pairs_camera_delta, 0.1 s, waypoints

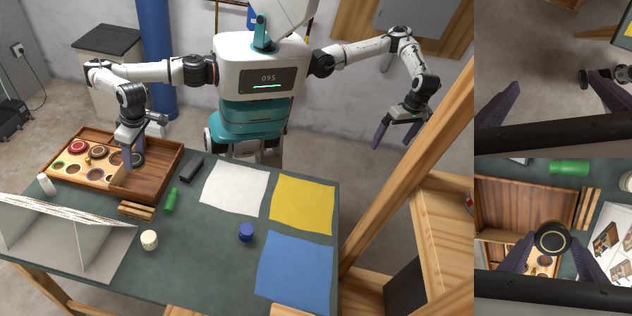R -330 1 964, -23 64 73, -24 70 -68, 67. L 577 -55 1132, -7 68 73, -97 12 -20, 128. Base. Camera 898, 7 -68 -73

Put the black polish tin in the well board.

R: position x=-4 y=-4 z=+3 rotation rx=+0.2 ry=+0.0 rz=+0.1 grip=-5 | L: position x=+0 y=+0 z=-1 | base forward=+0 left=+0 turn_left=+0.0
